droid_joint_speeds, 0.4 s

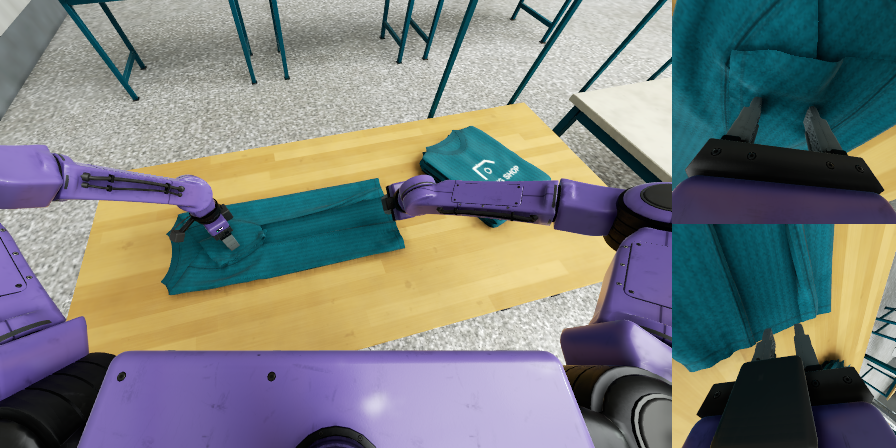R joints 91 47 62 109 -116 -55 -8, 546 -159 861, 49 13 -86, 84 21 50, 30. L joints 120 41 16 103 -54 -43 -5, 454 321 822, -3 -3 -100, 76 65 -5, 60. Torso joints 789. Base. Head 0 60. Camera 116 0 1488, 50 0 -87, 0 -100 0

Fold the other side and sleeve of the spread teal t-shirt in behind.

[0.00, 0.00, 0.00, 0.00, 0.00, 0.00, 0.00, 0.69, 0.02, -0.04, -0.02, 0.06, -0.02, 0.03, 0.06, 0.19, 0.000, 0.000, 0.000, 0.000, 0.00, 0.00]
